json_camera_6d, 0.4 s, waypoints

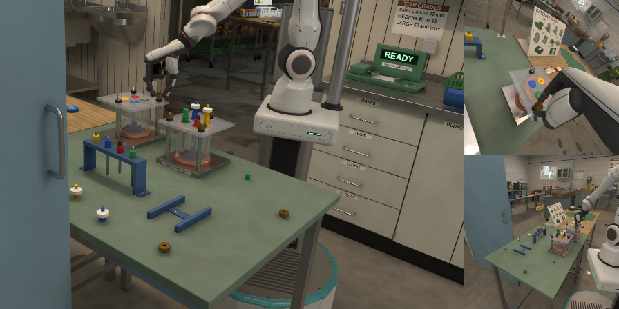R -258 -221 1637, -11 92 38, -99 -12 -1, 11, tips 21 43 176, 22 88 178, 10 63 90, -14 59 80, -31 59 73. Base. Camera 611, 11 -92 -37
{"arm": {"position": [-0.258, -0.221, 1.637], "rotation": [-0.034, 0.378, -0.925, -0.993, -0.118, -0.011], "gripper": 0.011, "thumb": [0.021, 0.043, 0.176], "index": [0.022, 0.088, 0.178], "middle": [0.010, 0.063, 0.090], "ring": [-0.014, 0.059, 0.080], "little": [-0.031, 0.059, 0.073]}, "base": [0.000, 0.000, 0.000]}

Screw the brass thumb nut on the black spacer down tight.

{"arm": {"position": [-0.258, -0.221, 1.637], "rotation": [-0.034, 0.378, -0.925, -0.993, -0.117, -0.011], "gripper": 0.018, "thumb": [0.020, 0.038, 0.176], "index": [0.023, 0.093, 0.178], "middle": [0.010, 0.063, 0.094], "ring": [-0.015, 0.059, 0.084], "little": [-0.030, 0.059, 0.076]}, "base": [0.000, 0.000, 0.000]}
